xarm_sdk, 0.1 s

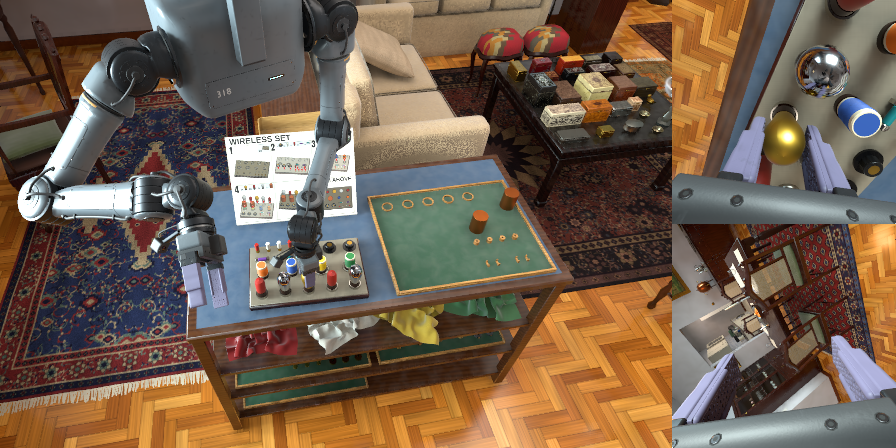R 525 -291 1295, 85 -22 -47, -37 38 -85, 94. L 323 -1 914, 1 0 -100, -99 14 -1, 40. Base. Camera 1038 -324 2030, -57 33 -75, 50 86 0
right.set_servo_cartesian([524.6, -291.2, 1294.9, -119.0, 14.0, -112.1])
right.set_gripper_position(850)
left.set_servo_cartesian([323.2, -1.5, 914.3, -179.4, 0.2, -98.0])
left.set_gripper_position(358)
base.move(0.0, 0.0, 0.0)

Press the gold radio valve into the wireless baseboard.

right.set_servo_cartesian([524.9, -291.0, 1295.3, -119.0, 14.1, -112.1])
left.set_servo_cartesian([324.3, -1.3, 916.3, -179.4, 0.2, -98.0])
left.set_gripper_position(494)
base.move(-0.3, -0.1, 0.0)
